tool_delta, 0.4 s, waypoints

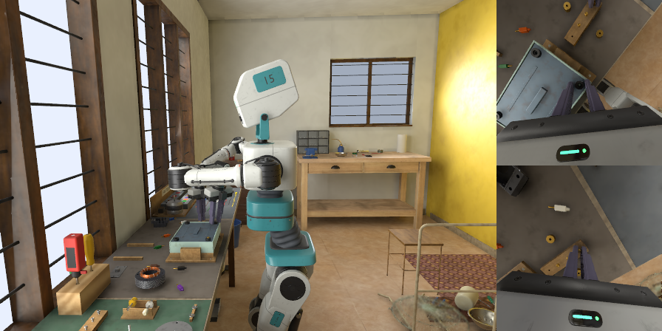R -257 541 1680, 0 100 0, 73 0 68, 8. L -162 485 1471, -15 98 16, 74 0 68, 29. Base. Camera 576, 0 15 99, 100 2 0

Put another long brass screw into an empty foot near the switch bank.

R500500477500500500492 L505481461501500497539 B500500500
